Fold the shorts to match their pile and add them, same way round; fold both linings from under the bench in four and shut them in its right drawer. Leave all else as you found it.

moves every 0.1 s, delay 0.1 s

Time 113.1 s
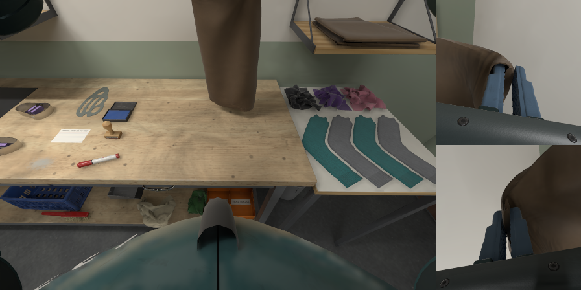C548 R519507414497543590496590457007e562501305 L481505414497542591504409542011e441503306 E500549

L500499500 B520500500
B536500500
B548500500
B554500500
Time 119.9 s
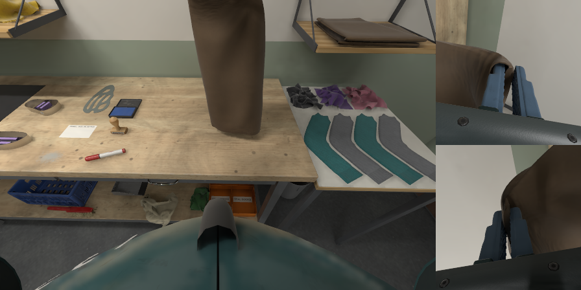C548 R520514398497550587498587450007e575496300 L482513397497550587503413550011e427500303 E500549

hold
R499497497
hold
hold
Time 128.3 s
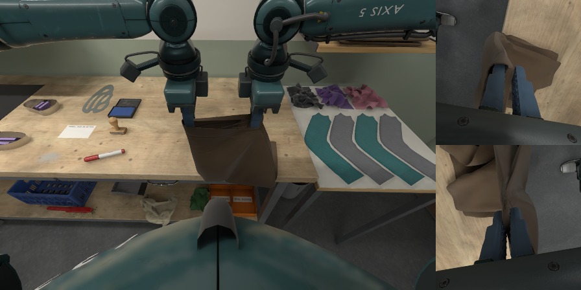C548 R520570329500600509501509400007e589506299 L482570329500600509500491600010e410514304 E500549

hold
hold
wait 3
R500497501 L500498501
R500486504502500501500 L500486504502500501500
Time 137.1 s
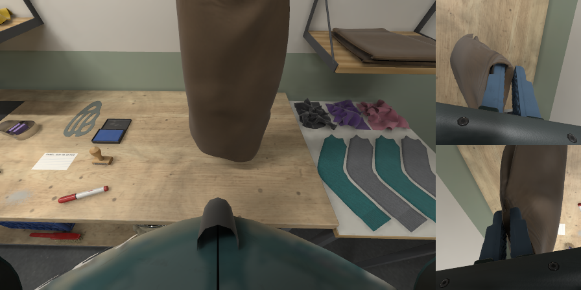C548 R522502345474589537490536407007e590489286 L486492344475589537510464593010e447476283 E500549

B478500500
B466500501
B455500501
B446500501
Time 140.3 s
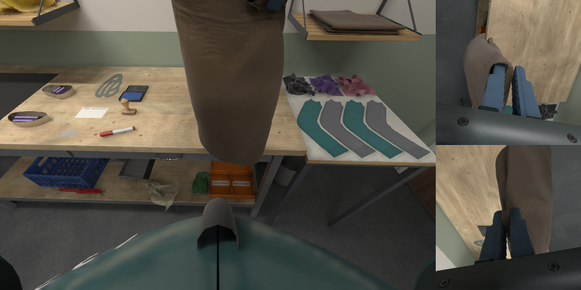C548 R521519339486593534495533406007e591491287 L484513339485593534505467594010e428479286 E500549

R501538499497499499500 L500539500497500499500e490511509
R500537499497499499500 L499538500497500499500e491511509
R499536499 L498538499497500499500e492511510
R499537499498500499500 L499538499498500499500e492512510
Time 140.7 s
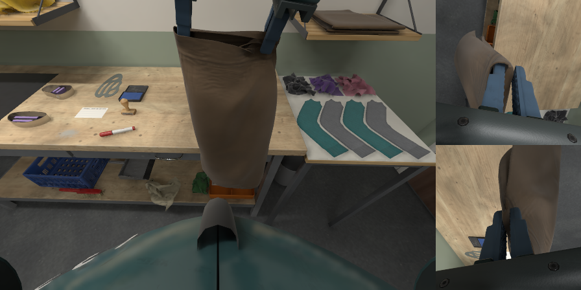C548 R521536339487595530496530405007e594496290 L483531339487595529504471596010e424484290 E500549

R500537499497500499500 L500538499498500499500e494512509
R500537499497499499500 L499539499497499499500e495513509
R500536498498499499500 L499538499497499499500e496513510
R500537498498500499500 L499538499498500499500e496513510
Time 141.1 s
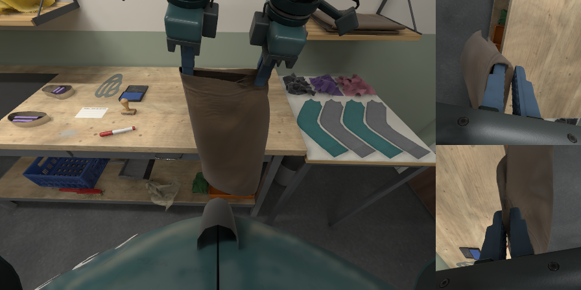C548 R520552338489596526497526403007e594502293 L483548338488596526503475597010e422489294 E500549

R500536499497500499500 L499538499498500499500e497514510
R500537499 L499538499497500499500e498515510
R500536499498499499500 L499538500497500499500e499515510
R500536498497499499500 L499538499498500499500e500515510
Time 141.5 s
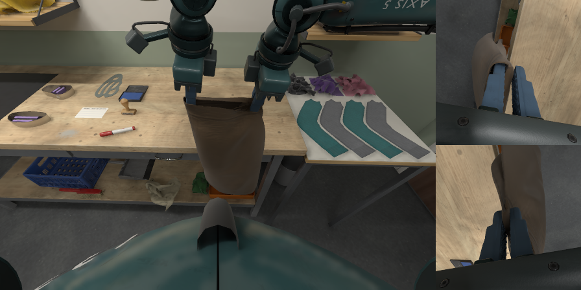C548 R520568338490597523498522403007e594508297 L483564338489597522502478598010e421496298 E500549

R500536498497500499500 L499538499498500499500e500516510
R500537499498500499500 L499538499498500499500e501517510
R500537499498499499500 L499538499498499499500e502517510
R500535501497499499500 L499537502497499499500e502518510
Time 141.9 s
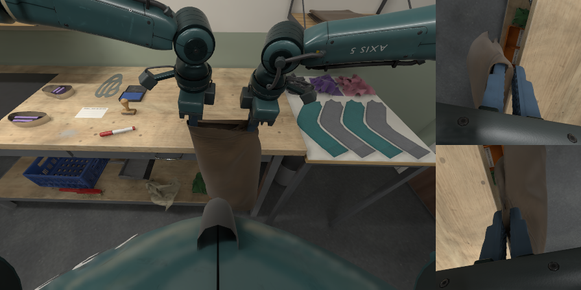C548 R520583338491598519499519402007e593513300 L483579338491598519502481598010e421501302 E500549

R500534506497500499500 L499536506497500498500e503521511
R500533510497500499500 L499535510497500498500e503522510
R500533511496500498500 L499535511496500498500
R500532511496500498500 L499535512496500499500
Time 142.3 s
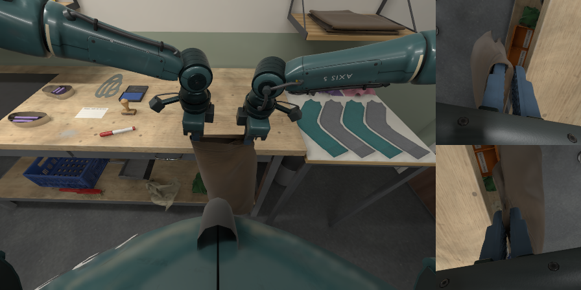C548 R520600341493599513499513401007e588523305 L482597341493599513501487599010e423513308 E500549

R499532511496499499500 L499535512496500499500
R500528515496500498500 L499531515496500498500
R500520523496500497500 L499524523496500497500
R499513530495500497500 L500518529495499496500e510523506
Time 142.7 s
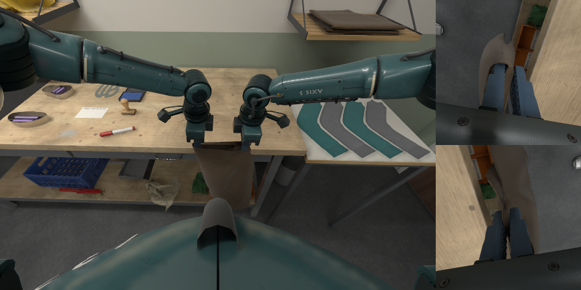C548 R520612349496600507500507400007e581531309 L482610349496600506500494600010e425525311 E500549

R500511532495500497500 L500516531494499496500e515523506
R500508526496500497500 L500512526496500497500
R500504512 L501505513
L500500503
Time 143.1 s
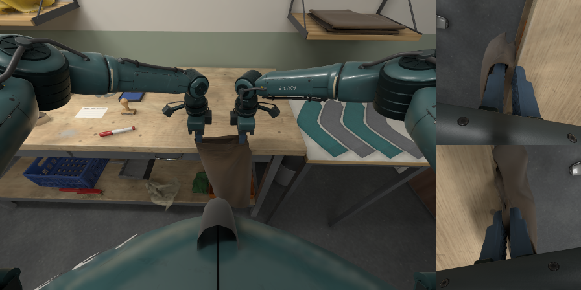C548 R520616359500600500500500400007e572536311 L482616359500600500500500600010e430532312 E500549

L500499499500500500500
R501499501500500500500
R500499501
hold
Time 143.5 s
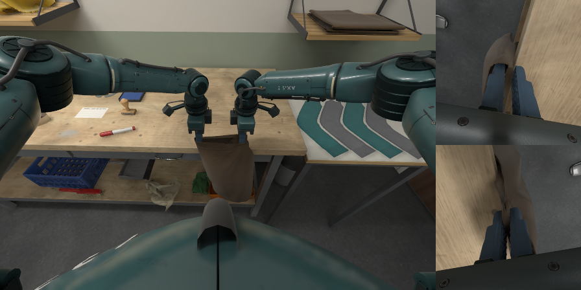C548 R520616359500600500500500400007e572536312 L482616359500600500500500600010e430532313 E500549

hold
hold
hold
hold
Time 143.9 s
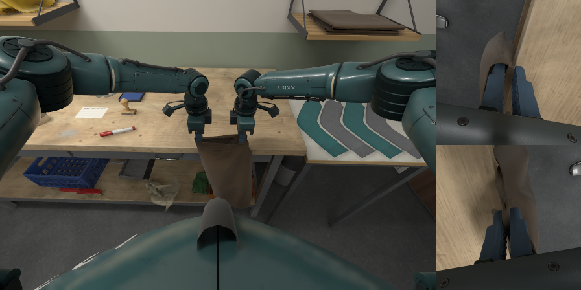C548 R520616359500600500500500400007e572536312 L482616359500600500500500600010e430532313 E500549

hold
hold
R500503506501500500500 L501503506502500500500
R500506511503500500500 L501506512503500500500
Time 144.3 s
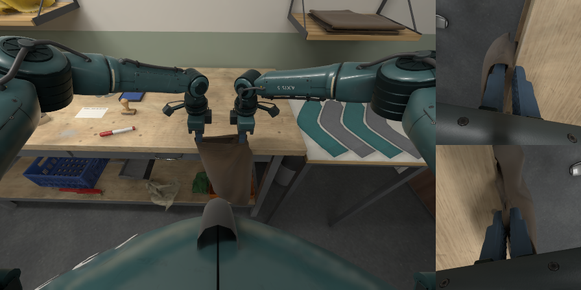C548 R520616360500600501500501400007e571537312 L482616360500600501500499600010e431533313 E500549

R500507513503500500500 L500508514503500500500
R500507514503500500500 L500507514503500500500
R500507514503500500500 L500507513503500500500
R500506514504500500500 L500507513504500500500
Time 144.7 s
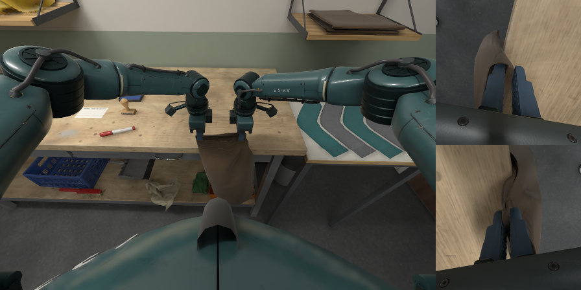C548 R520620366500600505500505400007e568540313 L482619366500600505500495600010e434536313 E500549

R500504515505500500500 L500505515505500500500
R500502517507500500500 L500503517507500500500
R500501518508500500500 L500501517507500500500
R500501518507500500500 L500501517507500500500
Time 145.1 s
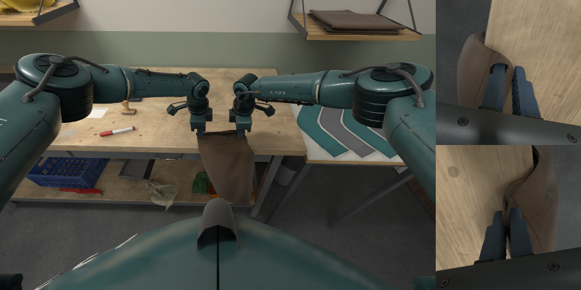C548 R520621372500599514500514401007e566541313 L482621373500599514500486599010e436538314 E500549

R500501518507499500500 L500502517507500500500
R500501518508499500500 L500502518507500500500e507500500
R499501518508500500500 L500501518507500500500
R500501517507500500500 L501500516507500500500
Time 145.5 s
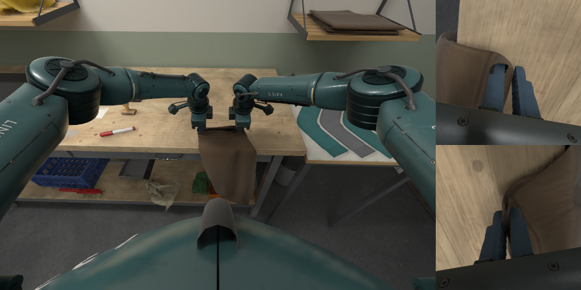C548 R520622380500597523500523403007e564543313 L482622380500597524500476597010e438540314 E500549

R500500512505500500500 L500502509
L500500504502500500500
hold
hold
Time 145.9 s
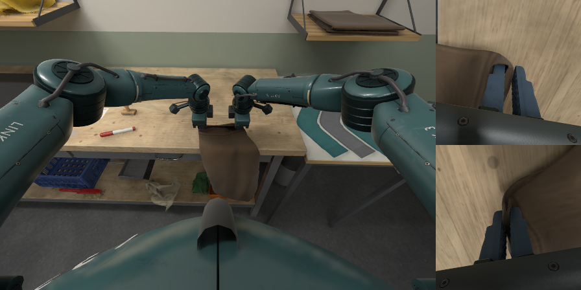C548 R520622383500596527500527404007e563543313 L482622383500596528500472596010e439540314 E500549

L499500500
B503500500
B513500500
B528500500
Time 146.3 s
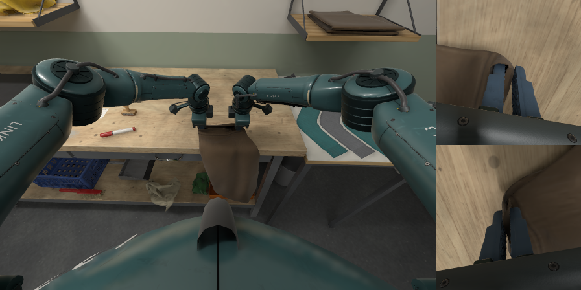C548 R520622383500596528500528404007e563543314 L482622383500596528500472596010e439540315 E500549

B543500500
B551500500
B551500499
B543500499
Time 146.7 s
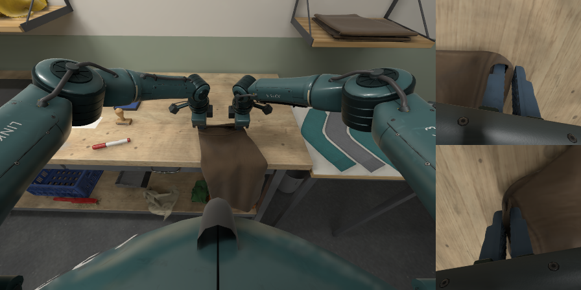C549 R520623382500596527500527404007e563543312 L482622382500596527500473596010e439540313 E500549

B529500500
B513500500
hold
hold
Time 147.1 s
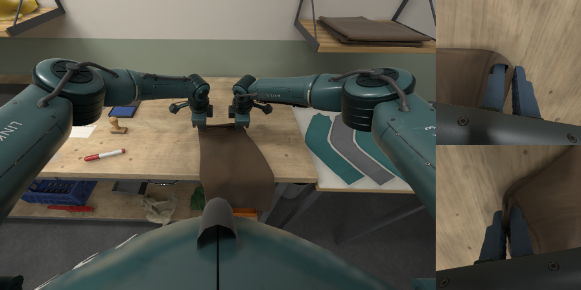C548 R520622382500596527500527404007e563543313 L482622383500596527500473596010e439540313 E500549

hold
hold
L500501501
hold
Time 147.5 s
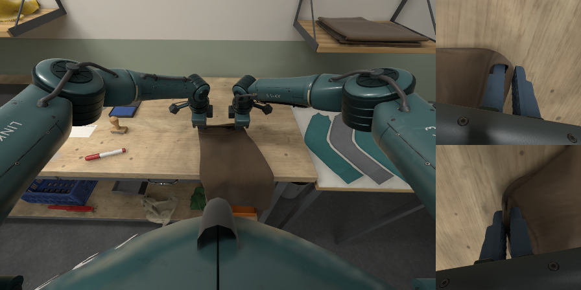C548 R520622383500596527500527404007e563543313 L482622383500596528500472596010e439540313 E500549

hold
hold
hold
hold
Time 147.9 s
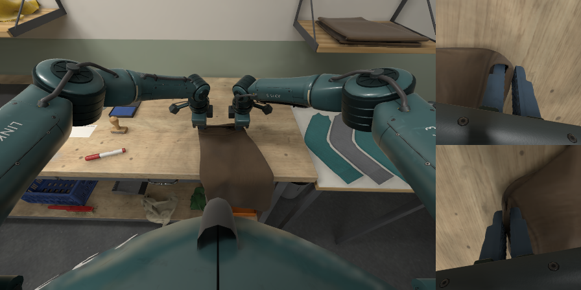C548 R520622383500596527500527404007e563543313 L482622383500596528500472596010e439540314 E500549

hold
hold
hold
hold
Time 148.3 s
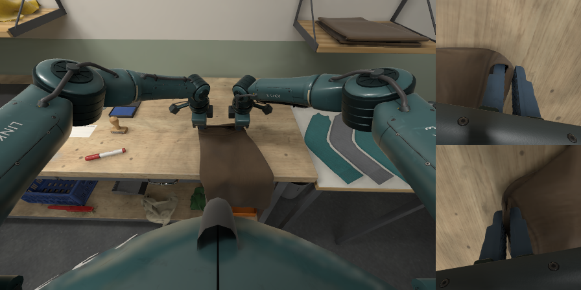C548 R520622383500596527500527404007e563543313 L482622383500596528500472596010e439540314 E500549

hold
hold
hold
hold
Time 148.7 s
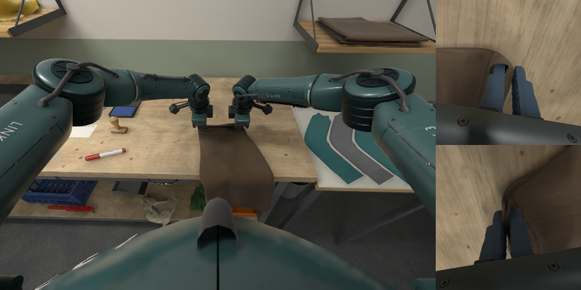C548 R520622383500596527500527404007e563543313 L482622383500596528500472596010e439540314 E500549

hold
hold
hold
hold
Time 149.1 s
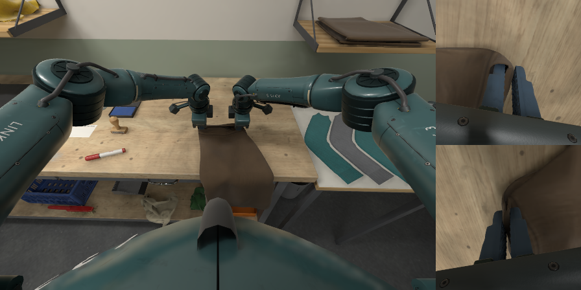C548 R520622383500596527500527404007e563543313 L482622383500596528500472596010e439540314 E500549

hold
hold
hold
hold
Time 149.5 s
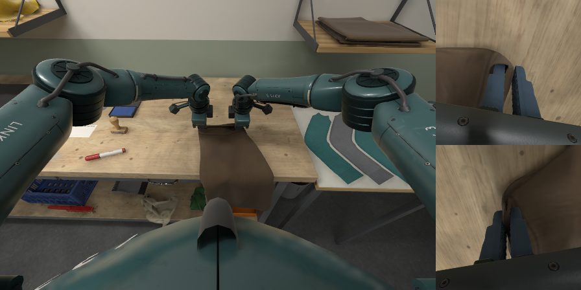C548 R520622383500596527500527404007e563543313 L482622383500596528500472596010e439540314 E500549

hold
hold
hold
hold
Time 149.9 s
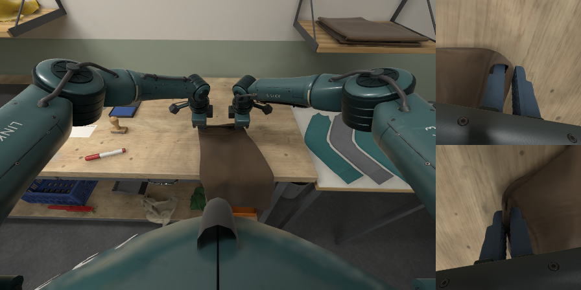C548 R520622383500596527500527404007e563543313 L482622383500596528500472596010e439540314 E500549

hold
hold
B501500500
B509500500
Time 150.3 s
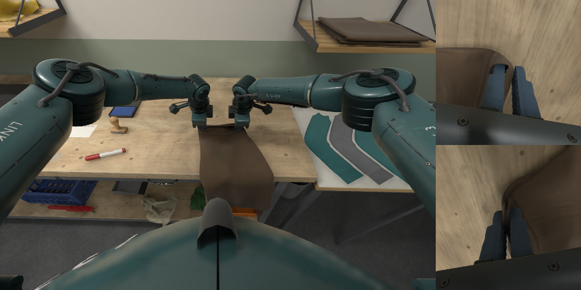C548 R520622383500596527500527404007e563543313 L482622383500596528500472596010e439540314 E500549

B523500500
B539500500
B550500500
B556500500
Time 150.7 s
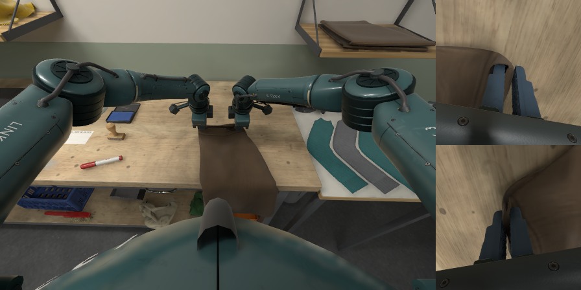C548 R520622382500596527500527404007e563543313 L482622383500596528500472596010e439540314 E500549

B557500500
B554500500
B545500500
B532500500
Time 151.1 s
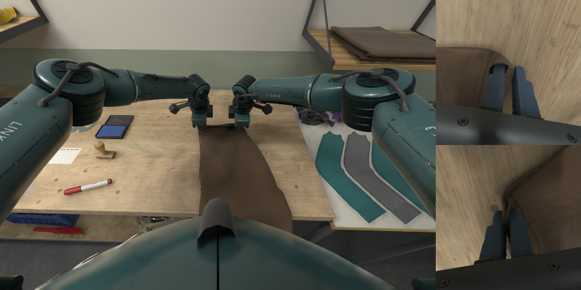C549 R520623382500596527500527404007e563543312 L482623382500596527500473596010e439540313 E500549

B517500500
hold
hold
R500499499
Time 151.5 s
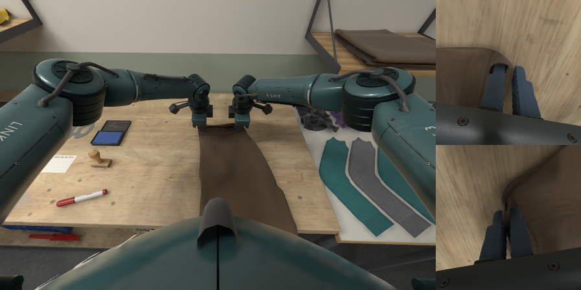C548 R520622383500596527500527404007e563543313 L482622383500596528500472596010e439540314 E500549

hold
hold
hold
hold
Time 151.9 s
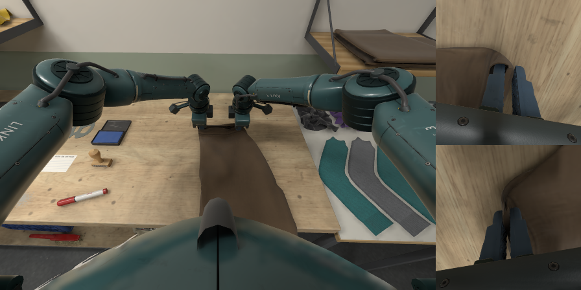C548 R520622383500596528500528404007e563543313 L482622383500596528500472596010e439540314 E500549

R500502501498500500500 L500502501497500500500
R499505502495500500500 L500505502495500500500
R498507503494500500500 L500507502494500500500
R498507503494500500500 L500507502494500500500
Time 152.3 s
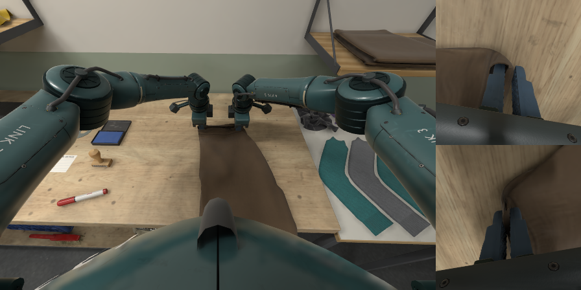C548 R519624383500598522501522402007e559546313 L482624383500598522500478598010e442544313 E500549

R499506502494500500500 L499506502494500500500
R499506502494500500500 L500506501494500500500
R499504501 L500504500
hold
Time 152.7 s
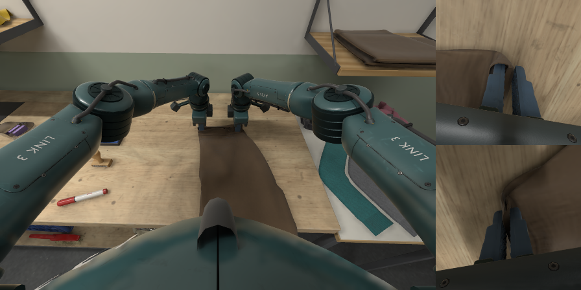C548 R519626384500599514500514401007e551550312 L481626384500599514500486599010e450549312 E500549

hold
hold
R500500504502500500519 L500500505502500500516
R500499507503500500500 L500499508503500500500
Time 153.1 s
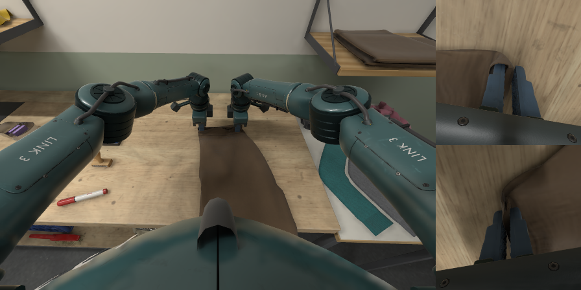C548 R519626385500599515500515401012e551550312 L481626385500599515500485599016e450549312 E500549

R500499505 L500499505503500500500
R499500503501500500500 L500499502
R499500504502500500500 L500499503502500500500
R500499506504499500500 L501499506503500499500
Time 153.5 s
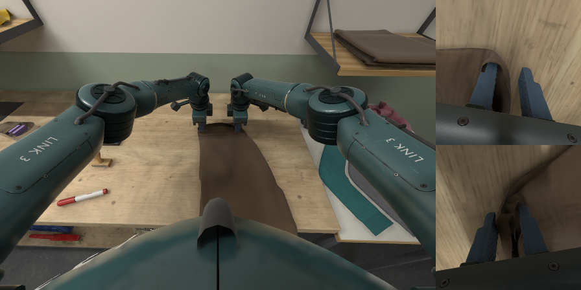C548 R519626387500598518501518402026e550551312 L481626386500598519500481598026e450549312 E500549

R500499507504500500500 L500499507504500500500
R500498507504500500500 L499499507504500500500
R499498507504500500500 L500498508504500500500
R501498508504500500500 L500498508504500500500
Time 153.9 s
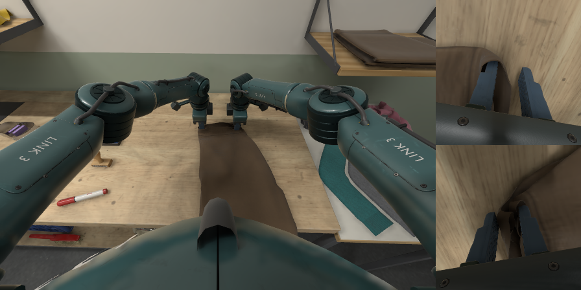C548 R519625389500597523501523403026e550550312 L481625389500597524500476597026e449549312 E500549

R500499509504500501500 L501499508504500500500
R500500510505500501500 L500500510505500500500
R499500510506500500500 L500500510505500500500
R500500510506500500500 L500500510506500500500
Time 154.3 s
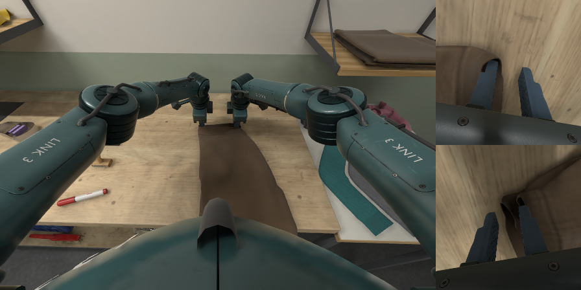C548 R519625394500595531501531405026e550551312 L481625394500595531499469595026e451550312 E500549

R500500510505500500500 L500500510506500500500
R500498510505500500500 L499498510505500500500
R500489506 L500489506
R500479501 L500479502501500500500
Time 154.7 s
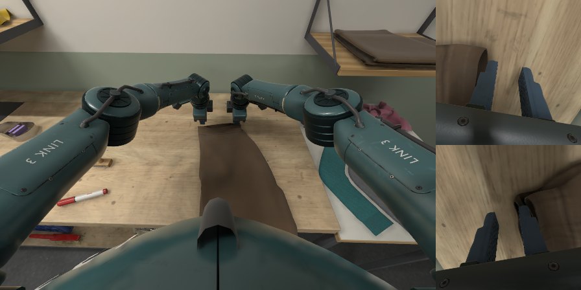C548 R519623397500593537501537407026e550550312 L481623397500593537500463593026e451550312 E500549

R501474499 L499474499e488475505
R500476499 L500476498e491478504
R500485500 L499485499
hold
